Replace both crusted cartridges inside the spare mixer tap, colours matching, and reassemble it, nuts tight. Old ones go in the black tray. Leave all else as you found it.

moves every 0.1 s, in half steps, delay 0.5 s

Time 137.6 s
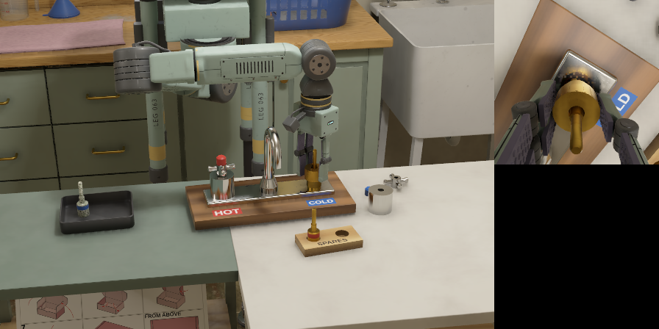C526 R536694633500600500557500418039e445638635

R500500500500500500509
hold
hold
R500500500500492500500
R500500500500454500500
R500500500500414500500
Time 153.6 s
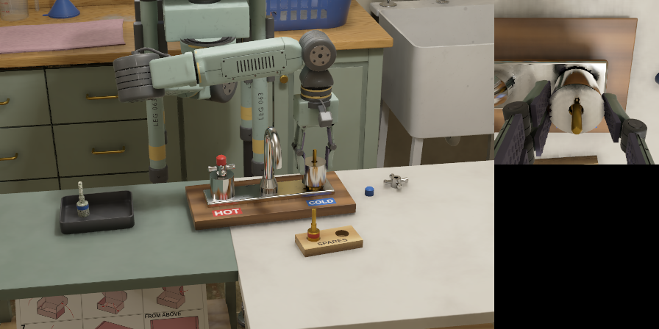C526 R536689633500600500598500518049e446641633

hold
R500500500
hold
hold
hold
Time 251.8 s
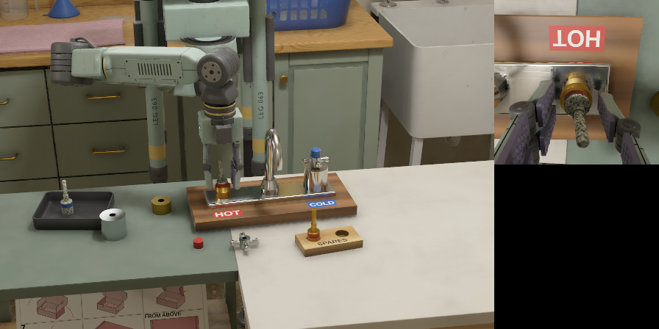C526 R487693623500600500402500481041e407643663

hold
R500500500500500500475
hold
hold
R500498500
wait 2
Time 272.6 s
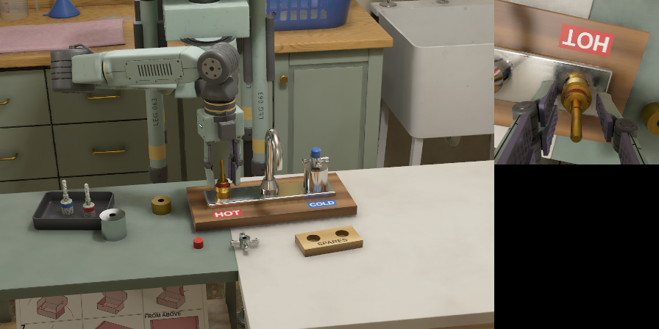C526 R487692623500600500407500464043e407647662

R500452500500502500500
R500426500501504502500
R488420502500504500500
R463434503500504500500
R430464505502504499500e469492552
R405492504503504501500e456488581
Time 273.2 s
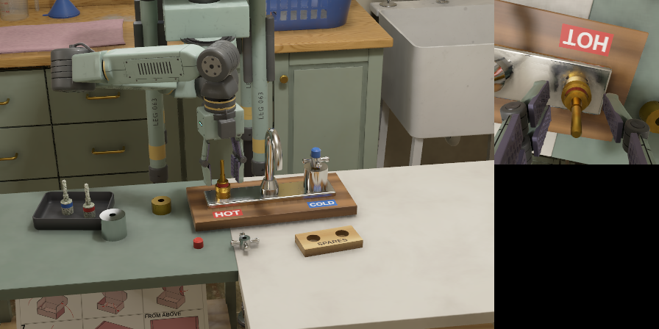C526 R487690623500600500407500464052e407646662

R396520504501504502500e450506587
R400546507500506500500e453530579
R417572505e461524577
R438592503501504502500e470524560
R463592503499504503500e481532532
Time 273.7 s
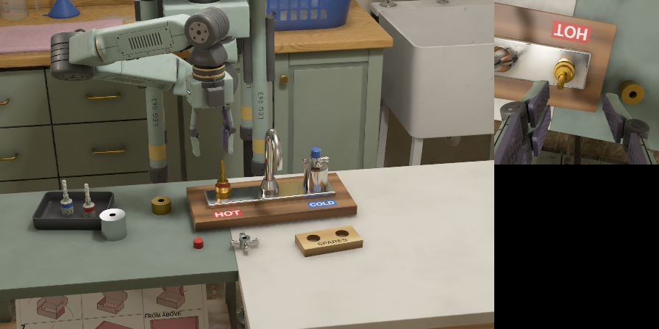C526 R480673623500600500406500467052e406639668

R483580502498504501500e486534516
R494552501498504501500e492524506
R498524501e497514499
Re500502500
hold
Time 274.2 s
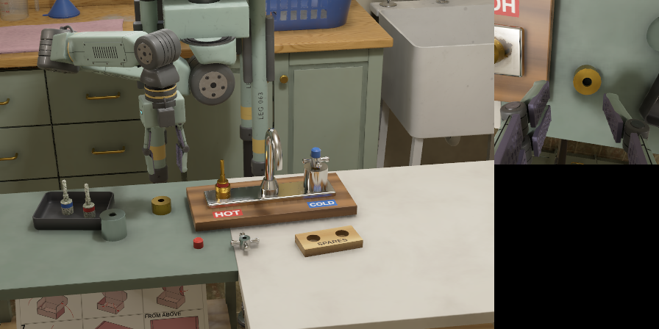C526 R457687625500600501404501471052e395644688

hold
R499518498
R496538497
R497544499
R499534498
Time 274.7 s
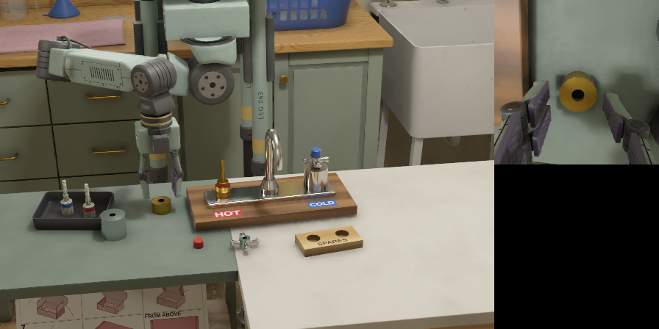C526 R455699625500600500404500473052e393649690

R500518500
hold
hold
hold
R500500500502500499477
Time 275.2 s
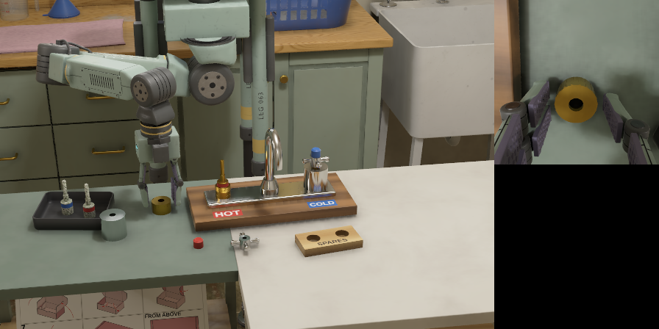C526 R454705625500600500404500473052e392652690

R501502502
R501502502500500500500
hold
hold
hold
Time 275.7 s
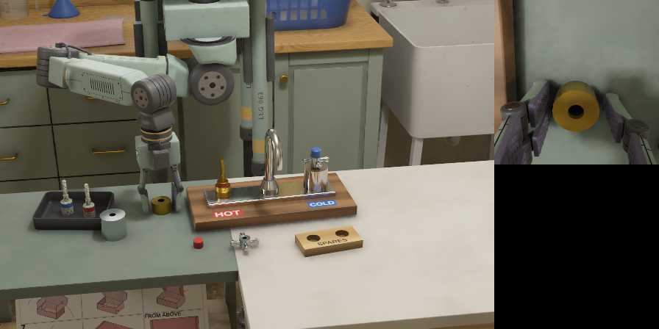C526 R454707625500600500404500473052e392653690

hold
hold
hold
hold
R500490500
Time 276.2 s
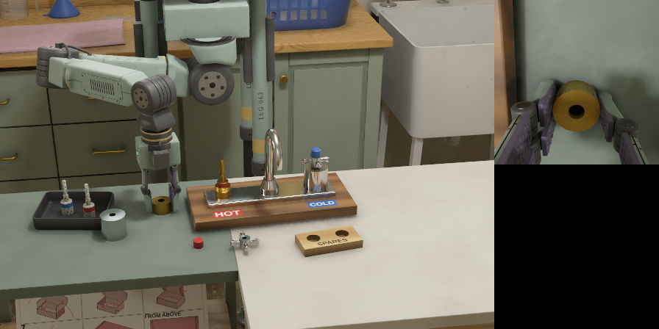C526 R454707625500600500404500473039e392654690

R500472500
R502446499
R502420499500498500500
R509406500500496500500
R520402499500496500500
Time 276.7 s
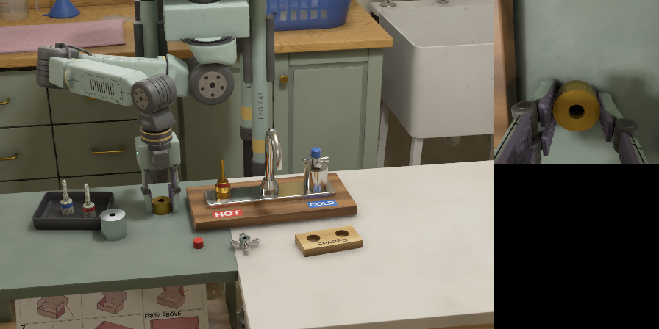C526 R454707625500600500404500473039e392654690

R538406496500494500500
R558416495e533442460
R577434496500494500500e542442451
R590456496500494500500e546450445
R596478493502494499500e547462439
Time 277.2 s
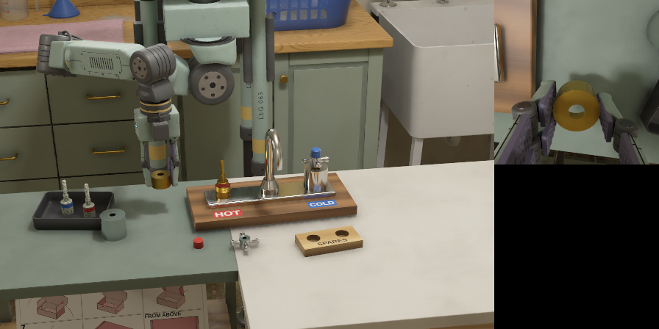C526 R456687625500600500404500471039e395644689

R596496493502496499500
R577512496500496500500
R546522498499496498500e517508464
R520522499e501522477
Re496520488
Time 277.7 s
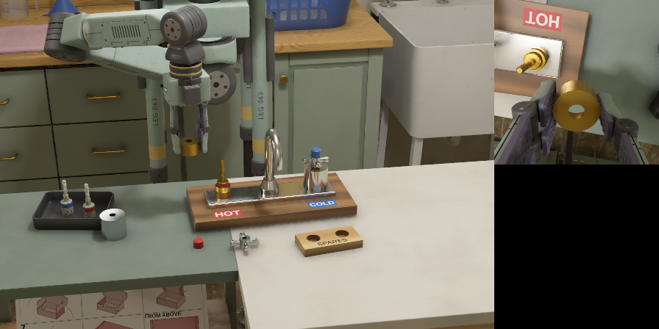C526 R473672623500600500406500467039e403633679

hold
hold
hold
R498514501
R499530503
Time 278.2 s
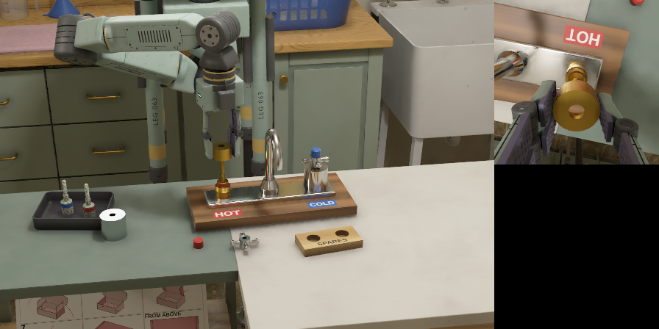C526 R487675622500600501407500464039e410631667

R499546503
R500552500
R500550500
R500538500
R500518500
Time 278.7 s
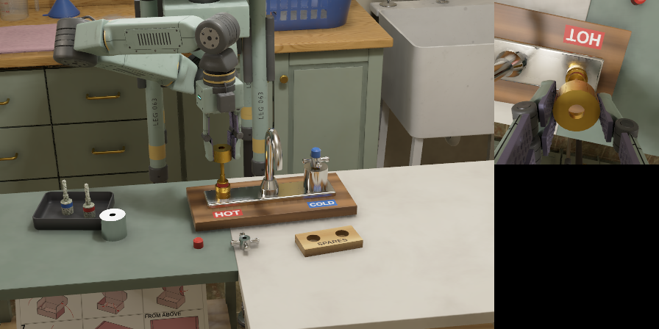C526 R487677623500600501407500464039e410632666

R500506500
hold
hold
R500504500
R500512500
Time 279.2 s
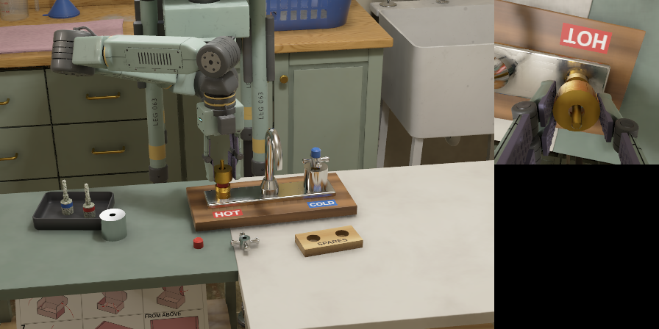C526 R487689623500600501407500464039e408638665

R500518500
R500520500
R500514500e499498503
R500506500498508501500e500492504
R500502500498546501500e501486506
R500502500500588500500e499496503
R500502500500610500500e502492504
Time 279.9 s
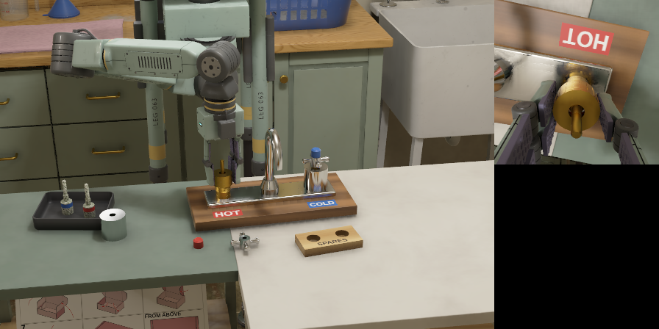C526 R487691623500600500407500464039e408639665

R500502500500614500500e501498502
R500502500500614500500e499506498
R500502500500616500500e499502498
R500502500500614500500e498508496
R500502500500614500500e499496503
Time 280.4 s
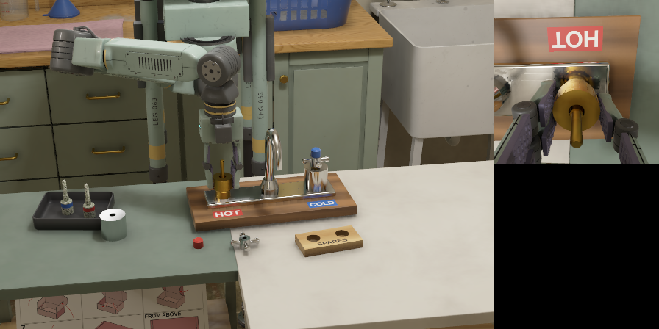C526 R487693623500600500400500495039e408638666

R500502500500614500500e500502500
R500502500500614500500e498500501
R500502500500614500500e499506498
R498502501500616500500e499498503
R498502501500616500500e500502500
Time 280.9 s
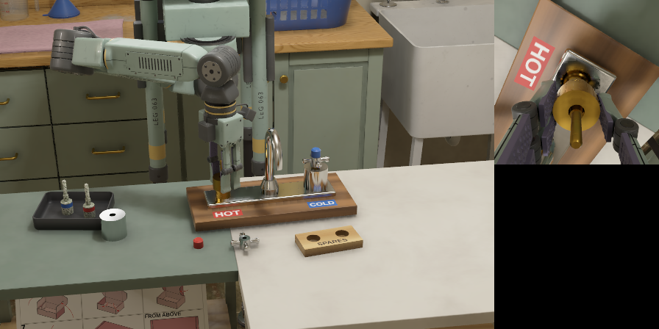C526 R487693623500600500445500583039e408638665

R498502501500618500500e499504498
R500502500500614500500e502498499
R500502500501614502500e502498499
R500502500500614500500e503496501
R500502500500614500500e500508496
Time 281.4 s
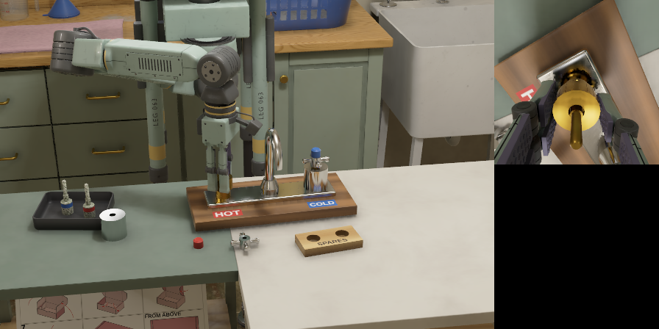C526 R487693623500600500542500591039e408638666

R500502500500614500500e501494502
R500502500500614500500e500500500
R500500500500616500500e500500500
R500500500500614500500e499504498
R500500500500614500500e503486505
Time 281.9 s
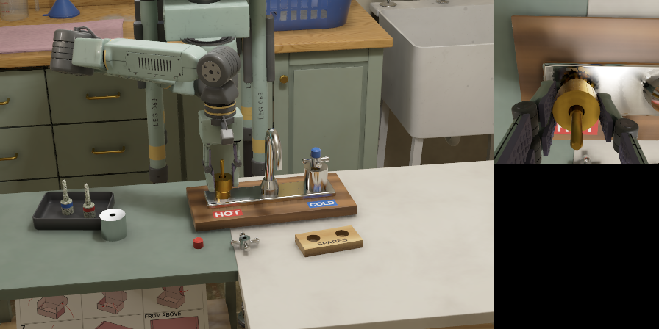C526 R487693623500600500600500509039e408637666

R500498500500606500500e501496502
R500498500500566500500e498508496
R500498500500526500500
hold
hold
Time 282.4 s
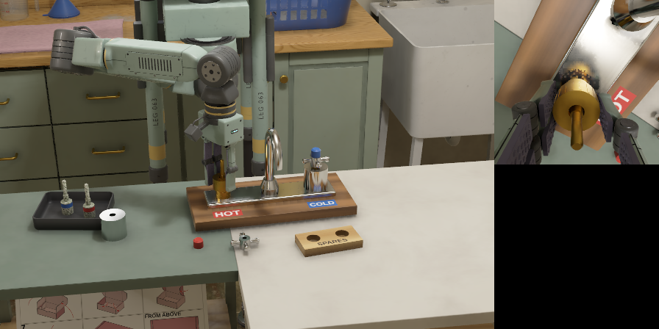C526 R487693623500600500558500419039e408637666

R500498500500500500510
R500498500500500500509
hold
hold
R500500500500494500500
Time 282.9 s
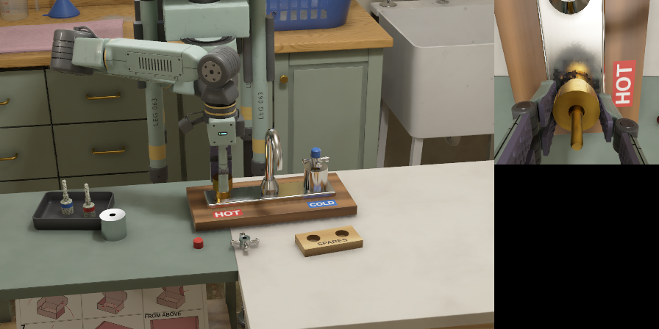C526 R487693623500600500511500401039e408637666

R500500500500456500500
R500500500500416500500
R502502499500392500500e495552478
R500502500500388500500
R500500500500388500500e500520491
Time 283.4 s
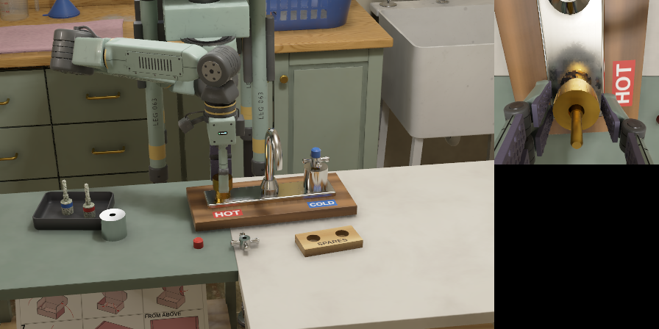C526 R487693623500600500511500401048e408637666

R500500500501390502500
R500500500501390502500e500496500
R500502500500390500500e500502500
R498500501500390500500e499498503
R500500500502388499500e499506498
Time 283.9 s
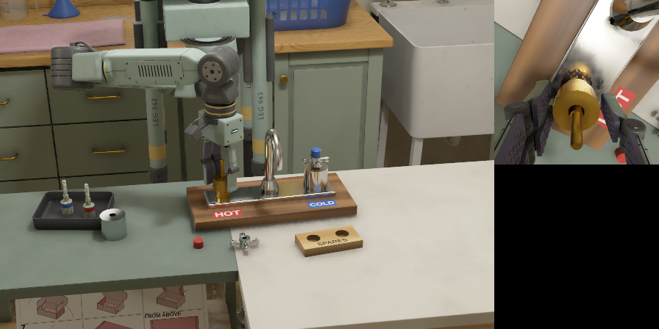C526 R487693623500600500573500431048e407646662

R500500500500390500500e501496502
R500500500500388500500e502500499
R500500500500388500500e501494502
R502500499500390500500e500498500
R500500500500388500500e499496503
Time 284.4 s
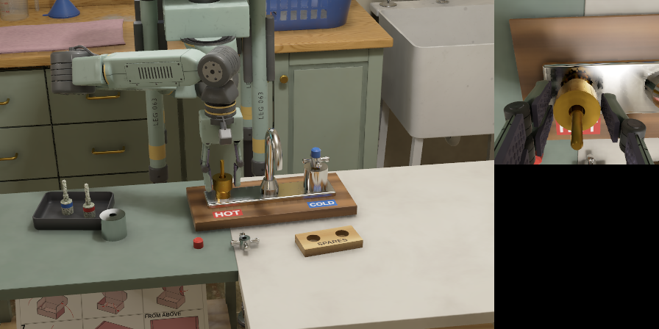C526 R487693623500600500597500524048e407647661

R500500500500388500500e500500500
R500500500500388500500e501506497
R500500500500388500500e502502499
R500500500500390500500e503506496
R500498500500388500500e501494502
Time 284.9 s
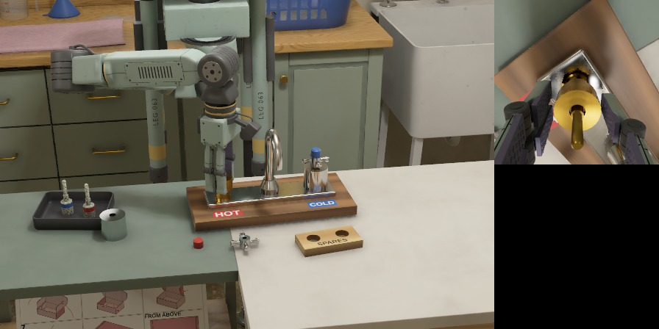C526 R487693622500600500533500594048e407647661

R500500500500388500500e500500500
R498500501501390502500e501494502
R500500500501390502500e503500496
R500500500500396500500e502488504
R500500500500434500500
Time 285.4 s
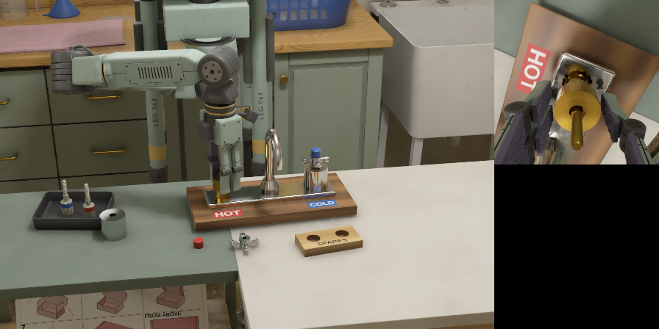C526 R487693623500600500438500579048e407648661

R500500500500474500500
hold
R500500500
R500500500500500500486
hold
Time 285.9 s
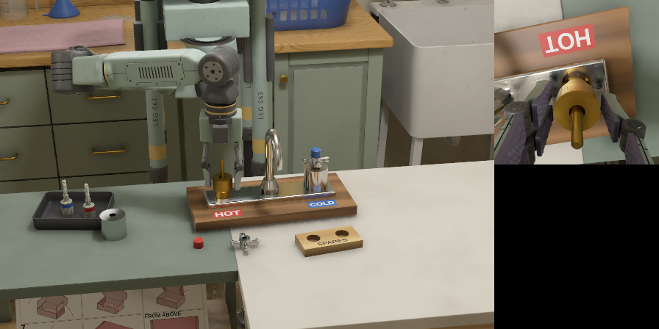C526 R487693623500600500400500493048e407646661

R500500500
hold
hold
hold
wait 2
R500500500500508500493
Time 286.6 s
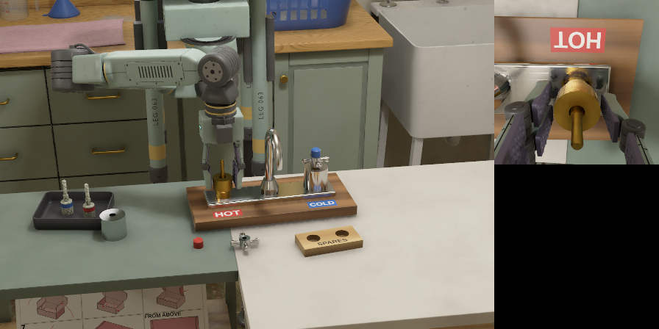C526 R487693623500600500402500481046e407646662

R500500500500546500504
R500500500500588500500
R500500500500610500500e507448521
R500500500500616500500e504464516
R500500500500614500500e501480511
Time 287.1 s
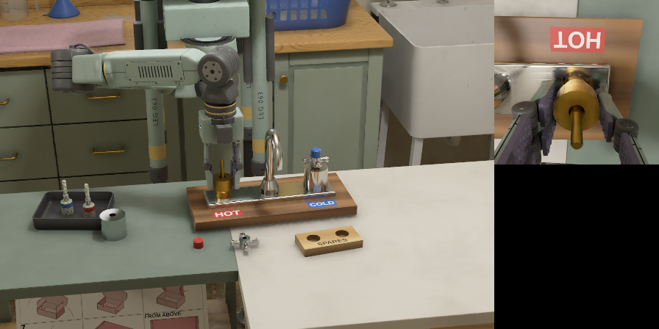C526 R487693623500600500402500481039e407646662

R500500500500614500500e501496502
R500500500500614500500e501496502
R500500500500614500500e500508496
R500500500498616501500e501494502
R500500500500614500500e500500500
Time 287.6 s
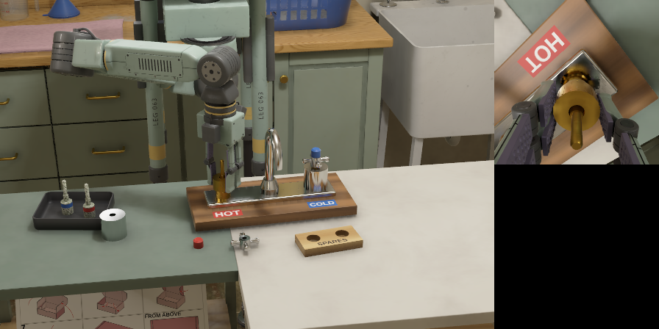C526 R487693623500600500420500560039e408638665

R500500500500616500500e501498502
R502500499498616501500e499504498
R502500499500614500500e500506496
R502500499500616500500e500498500
R500500500498614501500e500500500
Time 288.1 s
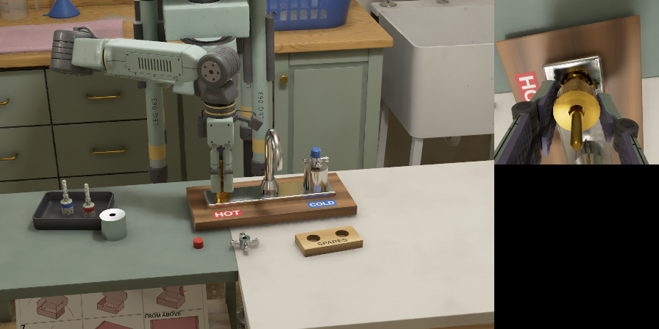C526 R487693623500600500510500599039e408637666

R499500498498616501500e501496502
R499500498500616500500e501504497
R499500498500614500500e504494500
R499500498500614500500e502500499
R499500498500614500500e502498499
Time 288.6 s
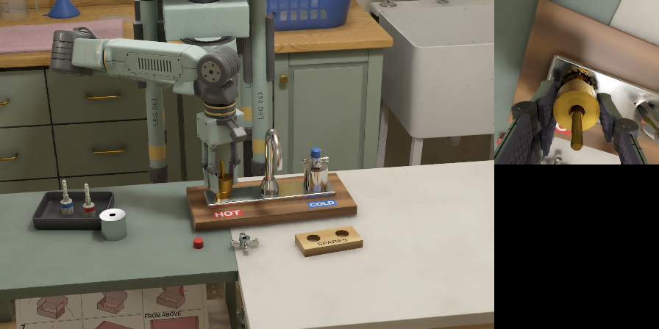C526 R487693623500600500591500542039e408638665

R499500498500616500500e501504497
R499500498500614500500e503486505
R499500498500614500500e504492503
R499500498500610500500e503488505
R499500498500570500500
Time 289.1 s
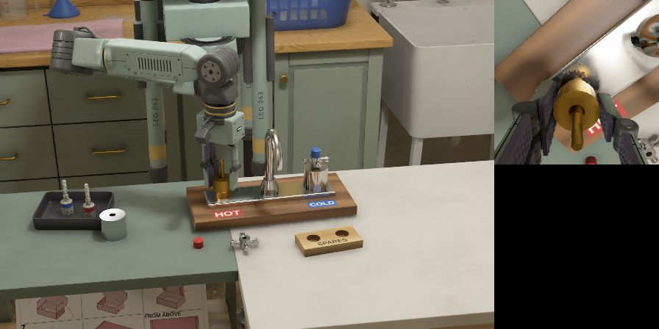C526 R487693623500600500582500443039e408638666

hold
hold
hold
R499500498500500500510
R499500498500500500509
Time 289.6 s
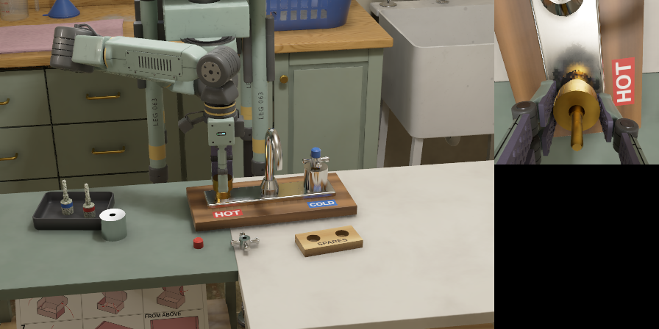C526 R487693623500600500498500400039e408636666

hold
hold
R501500502500476500500
R501500502500432500500
R500500500501398502500e494550476
R500502500500386500500
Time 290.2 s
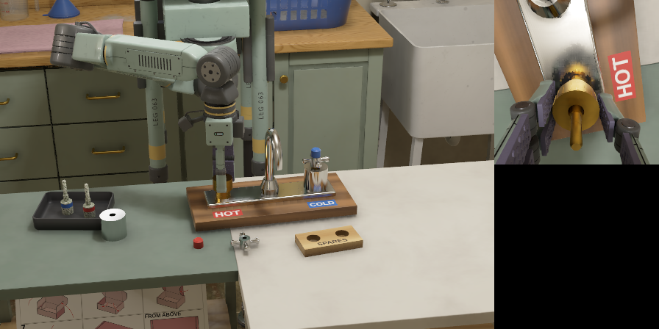C526 R487693622501600500493500400044e408635667

R500502500500386500500
R500500500500388500500e500528487
R502500499500386500500e501510493
R500500500500386500500e501504497
R500500500500384500500e500500500
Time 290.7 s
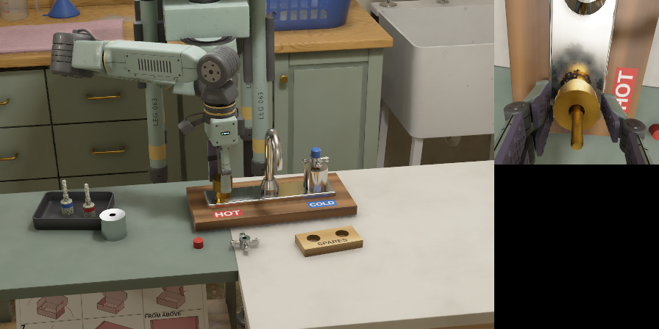C526 R487693623500600500535500406048e407640664

R500500500500386500500e502500499
R500500500500386500500e501494502
R500500500500386500500e500500500
R500500500500388500500e500500500
R500500500500388500500e500500500
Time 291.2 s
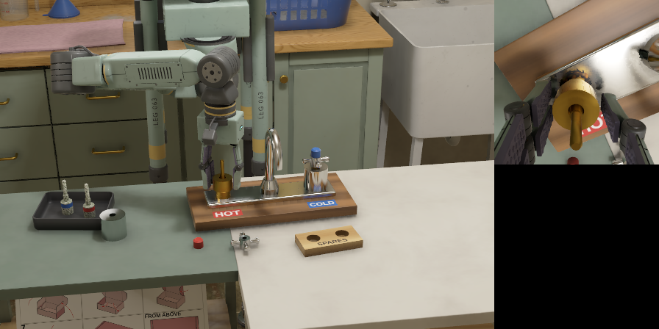C526 R487693623500600500598500482048e407648661

R500500500500386500500e497496504
R500500500500384500500e498500501
R500500500500386500500e500500500
R500500500500386500500e500500500
R500500500500384500500e499496503
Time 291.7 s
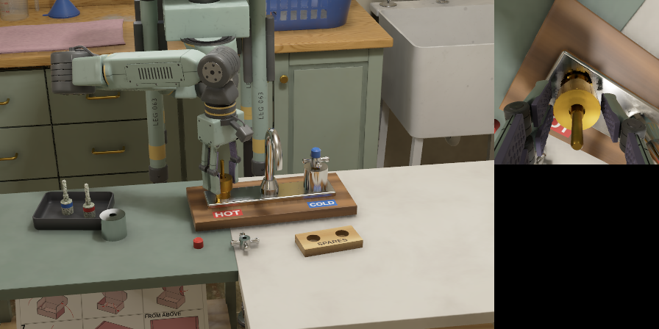C526 R487693622500600500567500575048e407647661

R500500500500386500500e500500500
R500500500500386500500e500500500
R500500500500386500500e500500500
R500500500500384500500e501496502
R500500500500384500500e500500500
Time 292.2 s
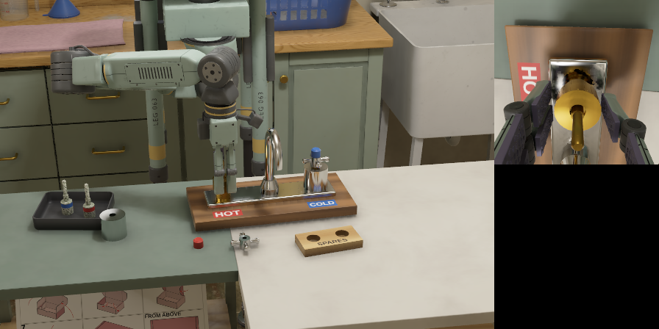C526 R487693622500600500470500595048e407647661

R500500500500412500500e502490504
R500500500500454500500
hold
hold
hold
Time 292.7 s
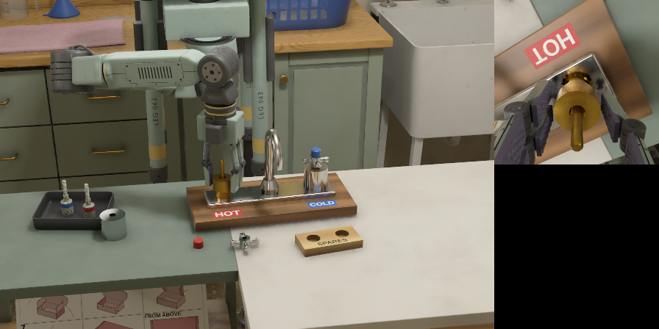C526 R487693623500600500403500523048e407647662

R500500500500500500486
hold
hold
hold
hold
hold
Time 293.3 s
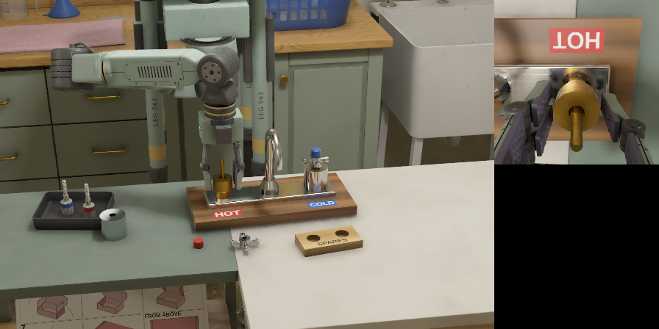C526 R487693623500600500401500483048e407646662

R501500502500500500493
R501500502500500500504
R501500502500524500500
R501500502500568500500
R501500502500602500500e506450520
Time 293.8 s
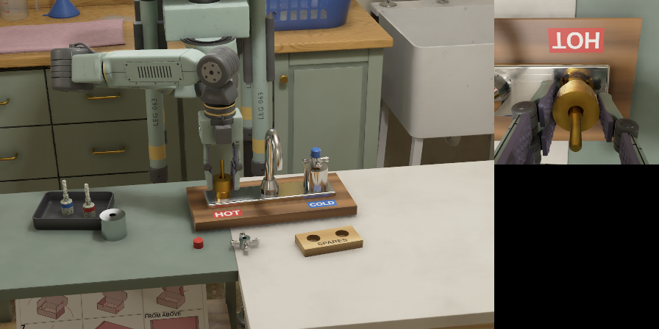C526 R487693622500600500401500483039e407646662

R501500502500616500500e507458517
R500500500500616500500e503478510
R502500499500616500500e503492501
R502500499500614500500e502496499
R502500499500616500500e500506496
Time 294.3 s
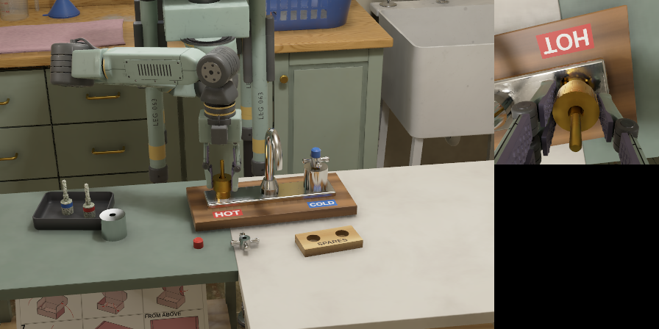C526 R487693623500600500401500513039e407644663

R502500499500616500500e502498499
R502500499500614500500e501502497
R502500499500614500500e502496499
R502500499500616500500e502506495
R501500497500618500500e501494502
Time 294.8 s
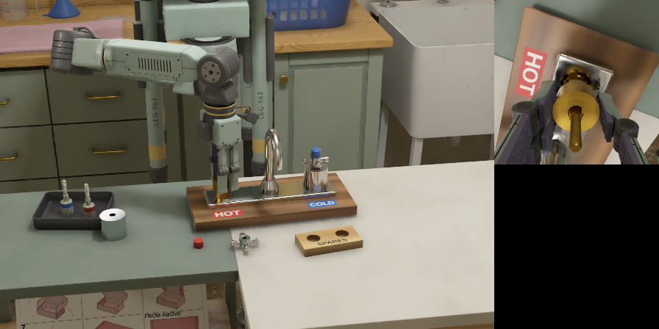C526 R487693623500600500461500592039e408638666

R501500497500616500500e500500500
R501500497499616498500e500502500
R501500497497616499500e500502500
R501500497498614501500e500498500
R499500498500612500500e502500499
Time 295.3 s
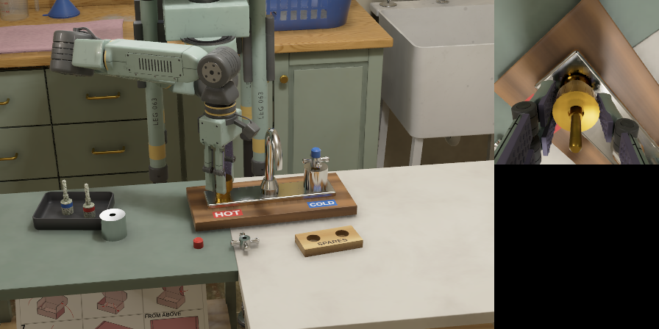C526 R487693623500600500559500580039e408638665

R499500498500614500500e499506498
R499500498500614500500e501496502
R499500498498618501500e500500500
R499500498498616501500e502492504
R499500498500614500500e500500500
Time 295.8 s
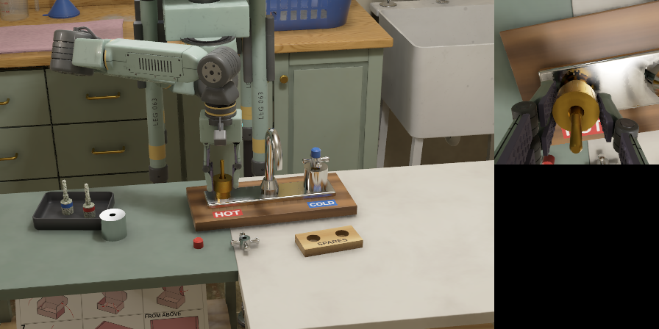C526 R487694623500600500599500489039e408638665

R497500499500614500500e500492504
R497500499500590500500
R498500501500546500500
hold
hold
